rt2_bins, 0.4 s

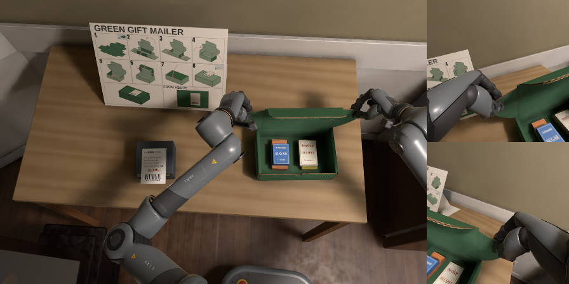R 657 -127 193, -2 45 -90, 99 13 4, 0, tips 16 39 123, 24 52 125, 6 53 123, -13 40 62. L 617 186 192, 9 -43 -90, -99 -13 -4, 0, tips 16 -39 123, 24 -52 125, 6 -53 123, -13 -40 64. Base. Camera 145 216 1213, 34 5 -94, 12 -99 -2

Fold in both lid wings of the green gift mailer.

0 128 128 129 128 128 128 255 128 128 128 128 128 128 128 128 128 128 128 126 127 128 129 128 128 128 255 128 128 128 128 128 128 128 128 128 128 128 126 128 128 128
